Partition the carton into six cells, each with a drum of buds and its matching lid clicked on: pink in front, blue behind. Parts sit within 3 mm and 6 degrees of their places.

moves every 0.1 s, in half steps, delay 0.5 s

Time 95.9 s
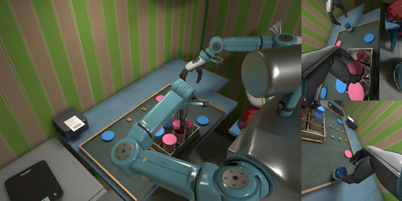C539 R550671498500600500400500495052t515513625i521580626m504580625e642615482 L529671421501597478504478403051t515486624i521421625m504420625e483640355

R500544500 L500514500500498500500
R500536500 L501508495
R500522500 L501504490502500499500
R500508500501502502500 L500504488512500500500
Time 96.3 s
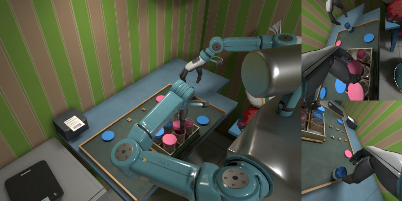C539 R550673498500600500400500495052t515513625i521580626m504580625e642616482 L529673421501597478504478403051t515486624i521421625m504420625e483641354

L500504488524500502500
L500506488529500502500
L499508491528500500500
L502510499517500502500
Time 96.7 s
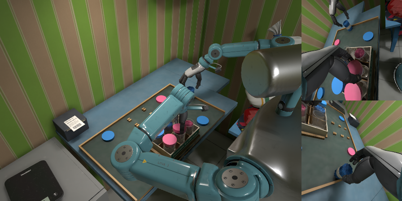C539 R550681498500600500400500495052t515513625i521580626m504580625e641619483 L529676420501597478505478403051t515486624i521421625m504420625e483642353

L502510508
L502508508
hold
hold
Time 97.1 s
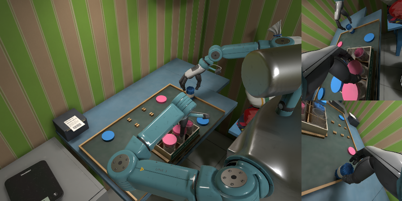C539 R550682498500600500400500496052t515513625i521580626m504580625e641619482 L529677419501600495505495400051t515486624i521421625m504420625e481646344

R500504500t500503500i500497500m500497500 Lt500490499i500507499m501504499
R500506500t500505500i500495500m500495500 L500504500t500497500i500502500m500501500
Ri500495500 Lt500501500i500499500m500499500
Rt500505500i500494500m500495500 Lt500501500i500498500m500498500
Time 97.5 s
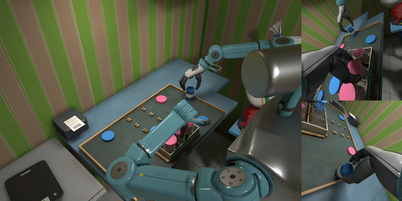C539 R550682498500600500400500496052t515513625i521580626m504580625e641619482 L529678420500600500505500400051t515487624i521421625m504420625e481648344

Rt500505500i500494500m500495500 L500500500t500501500i500498500m500498500
R498498501t500500499i500499500m500495500 L500494500t500502500i500497500m500497500
R500492500t500501499i500498499m501500500 L499484503495500499500t500505500i500494500m500495500
R500484500t500506499i500496499m500500499 L499474503488500500500
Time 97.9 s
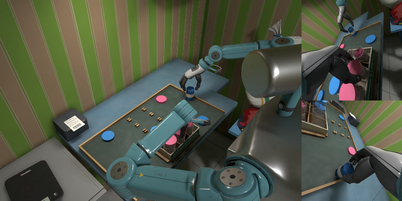C539 R550682498500600500400500496045t515516625i521577626m504576625e641619482 L529678420500600500505500400053t515488624i522421625m504420625e481648344

R500474500t501511499i500493499m500499500 L500470496484500500500t500503500
R499464498t501512498m500497499 L501474486481500499500
R498458492i499492498 L501484467483500498500m500499500
R495456487t501511498m500496499 L502492452487500498500
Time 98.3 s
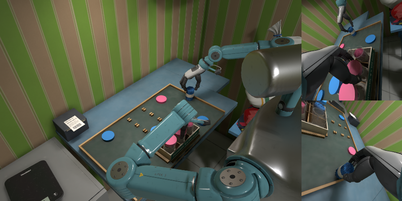C539 R549682498500600500400500496041t515517625i521574626m504572625e641619482 L529678419500600499505499400057t515490624i522418625m504417625e481647345

R491458480e499480498 L501502462
R488462472i500492499e495478499 L501512481
R487466466e495480499 L500530493
R485470462e490482499 L501544497
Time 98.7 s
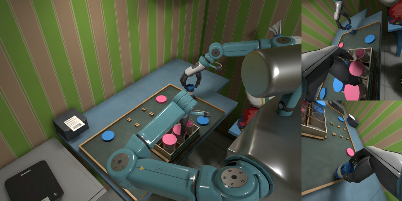C539 R549676497500600500400500496039t515520624i522573626m504573625e642617482 L529672417500599487505487401065t515493624i522413625m504414625e481642348

R482474462 L500540496
R481478463 L499534494i499497501
R481482463 L499514494i499496501m501496502
R481482460 L497492495i499495501m501495502
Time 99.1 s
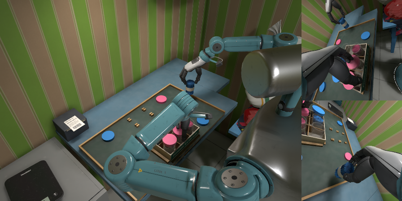C539 R547667493500600501400500496038t515519624i521573625m504572625e641613482 L530673410501599483504483401065t515494624i522414625m504413625e480643345

R483482459 L490478499489502502500i499495501m501495501
R482482457498498501500 L478468506496504500500i500498501m500497501
R484484456 L450472510500508500500i500501500m500501500
R482486457e479476496 L421482516504510500500
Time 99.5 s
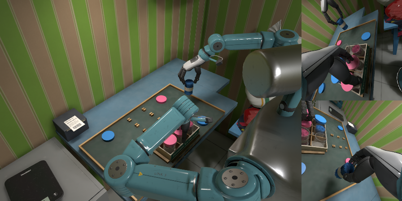C539 R545662485500600501400500496038t515519624i522573626m504572625e640610482 L530674411501599488505488401062t515494624i521417624m504416624e480644343

R481488455e479476496 L399492522506512499500m500502499
R481488455 L390498525506516499500
R481492455 L385502525506516499500
R481492455 L383506526507516500500
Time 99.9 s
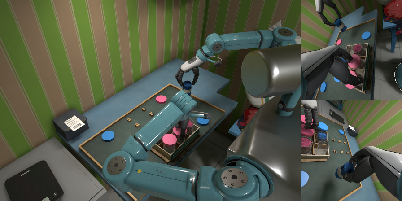C539 R540658475499600500400499495038t515519624i522573626m504572625e636607482 L526669411501599484502484401068t515494624i521411626m504411626e478640343

R483494454 L385510525507516500500
R483496454 L385514525507516500500e500496500
R483498454 L385518525509516499500
R481498455 L387522524509516499500
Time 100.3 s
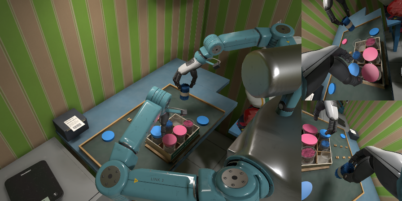C539 R536655466499600500400499495038t515519624i522573626m504572625e631603481 L504668416500599488492488401066t515494624i521413625m504413625e476639334

R481500455 L389530523507514500500
R482504457 L393534523506514503500
R486510464e469488490 L410538520506512503500
R488514472 L428542516505510501500
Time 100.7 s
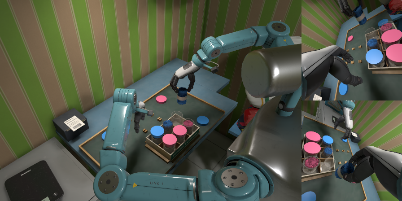C539 R532654456500600500400500495038t515519624i522573626m504572625e625600480 L480670422500600492480493402066t515494624i521413625m504413625e476639334

R494516482 L455540510
R499516494 L478536506501504502500
R499512498 L489526502
R500506500 L496516500
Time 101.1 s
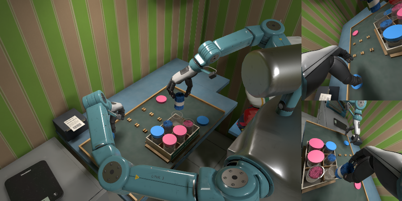C539 R528655446500600500400500495038t515519624i522573626m504572625e618598478 L456677427501600498470498405066t515494624i521413625m504413625e479638345

L500508500
hold
hold
hold
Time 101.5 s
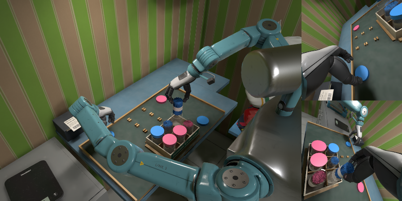C539 R527658443499600500400499495038t515519624i522573626m504572625e616599478 L448685429501600500466500406066t515494624i521413625m504413625e483637354

R500508500503500501500t500510499 L500514500
R502516499t500508499i499494499m501497499 L501530502498500501500
R502522499t500507499i499495499m501498499 L501542502
R501526502t501506499 L500544500
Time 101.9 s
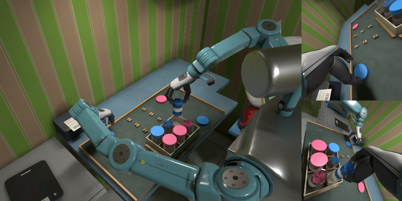C539 R527658443499600500400499495038t515519624i522573626m504572625e616599478 L448686429500600500466500406066t515494624i521413625m504413625e483638354

R500546500i500496499 L500536500
R502566499t501505500m500499500 L500522500
R502564499i500497500 L498510501
R500546500e489518502
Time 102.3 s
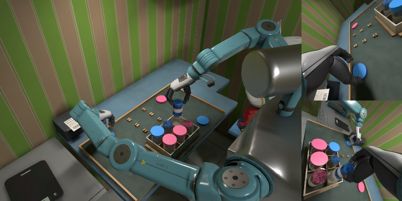C539 R527661443499600501400499495039t515519624i521573626m504572625e615600479 L448690429500600499466499406066t515494624i521413625m504413625e484639356

R500524500e493508500
Rt500505499e497502499
hold
hold
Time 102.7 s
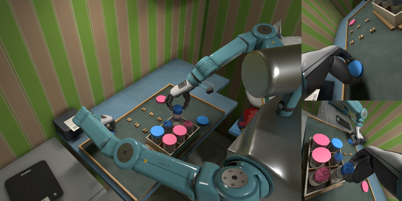C539 R528672443499600501400499495040t515518625i521573625m504572625e613607480 L448697429500600499466499406066t515494624i521413625m504413625e486641358

Rt500502500i500498500m500499500 L500502500t500494500i501505500m500505500
R500498500t500500501i500500501m500499500 L500504500
Rt500499500i500501500m500501500 Li500505500m500505500
R500498500t500499500i500502500m500502500 Lt500495500i500505500m500505500
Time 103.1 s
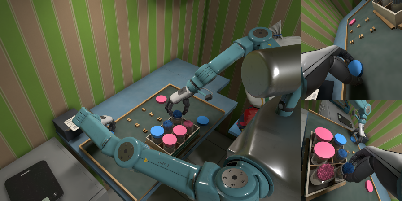C539 R528676443499600501400499495040t515518625i521573626m504573625e613607480 L448697429500600499466499406066t515494624i521413625m504413625e486640358

Rt500498500i500503500m500503500 Lt500496500i500505500m500505500
R503496501t500497500i500503500m500503500 L500498500t500500501i500501500m499500500
R512486505t500492500i500509499m500508500 L502482499t500495500i500502500m499500500
R527476507t500490499i500511499m500511500 L504460500500498500500t501489499i500505499m500502499
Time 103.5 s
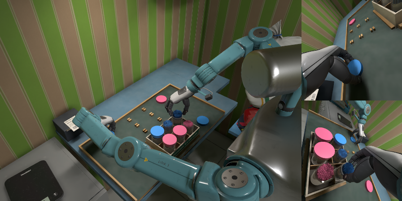C539 R528676443499600501400499495041t515517625i521574627m504573625e613607480 L448697429500600499466499406057t515489624i521417625m504417625e486640359

R553480515t500493499 L519438501498496501500t501485498i500508499m500504499
R579490524 L539426503496494500500t501487498e473490446
R599508531499500498500t500499500 L570426505494490501500t501487498i499510499m500506499
R607526533 L597432508491484501500
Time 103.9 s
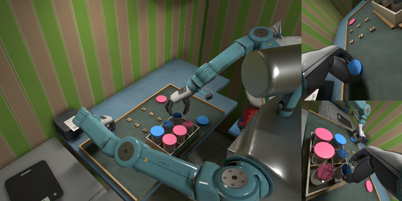C539 R529675444499600501400499495049t515514625i522578626m504577625e614606480 L448696429500600499466499406055t515489625i521419626m504419625e485641358

R592540527 L612442509490482499500
R570548522499500498500 L617450511490482499500
R542548513e540522493 L620462511488480500500
R519542505 L624470511488480500500
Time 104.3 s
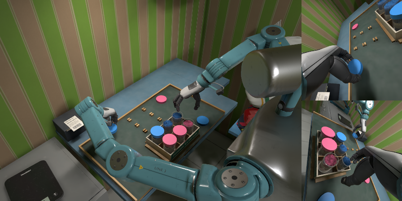C539 R544673448499600501400499495065t515507624i522587625m504586625e632608482 L456681430499600496471496405052t515486624i521419625m504419625e480639347

R506528503 L624476511488480500500
R501518502 L622482510488480500500
R500508500 L610492510491482501500
L593500508491484501500
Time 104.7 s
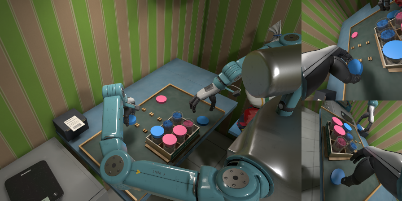C539 R560682453499600500400499495065t515507624i522587625m504586625e650615480 L481671431499599488484488402052t515486624i521420625m504420625e478637344

L565512504493488500500e516494532
L540518502
L517518502499498498500
L505514501499498498500
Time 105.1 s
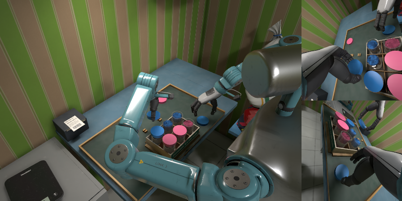C539 R561686453500600500400500495065t515507624i522587625m504586625e650617480 L506667433500598481498481402052t515486624i521420625m504420625e482635353

hold
Lt500487499
L500500500
hold
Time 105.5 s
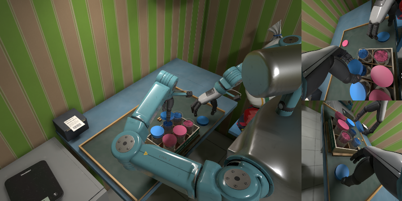C539 R561686453500600500400500495065t515507624i522587625m504586625e650617480 L516670433501597477504477403052t515486624i521420625m504420625e484635358

R500502500 L500502500
R500514500 L501512497499502503500
R500526500499500498500 L501522495500502504500
R500538500 L500522496
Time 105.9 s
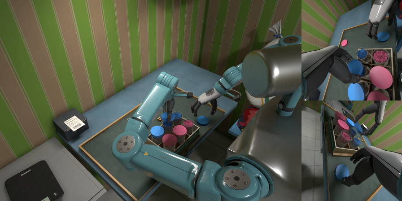C539 R561686453500600500400500495065t515507624i522587625m504586625e650617480 L516671434501597477505477403052t515486624i521420625m504420625e484635358

R500544500 L499516498
R500538500 L500508496
R500524500 L499504491
L500504488510500501500
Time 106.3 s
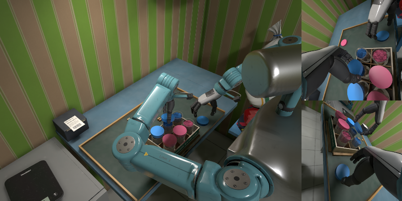C539 R561688453500600500400500495065t515507624i522587625m504586625e649617481 L517673433500597477504477403052t515486624i521420625m504420625e484636358

R500502500 L500506488524500502500
L500506488531500501500
L501506490528500500500
L501508497519500501500
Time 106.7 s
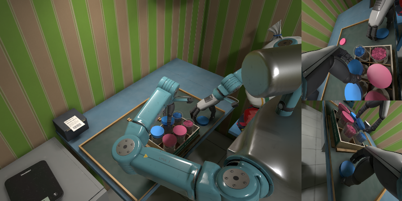C539 R561697453501600500400501495065t515507624i522587625m504586625e647621481 L516676432499597477504477403052t515486624i521420625m504420625e484638356

L499510503
L499510503
hold
hold
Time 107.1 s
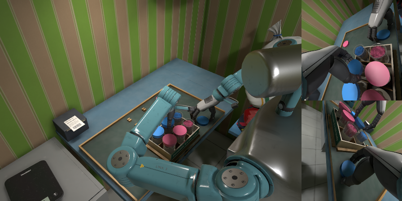C539 R561697453501600500400500495065t515507624i522587625m504586625e647621481 L516677430498600496504496400052t515486624i521420625m504420625e481643347

R500502500t500503500i500498500m500498500 Lt500489499i500507500m501503500
R500504500t500506500i500495500m500495500 L498504501t500496500i500503500m500501500
Lt500501500i500499500m500499500
Rt500505500i500495500m500495500 Lt500501500i500499500
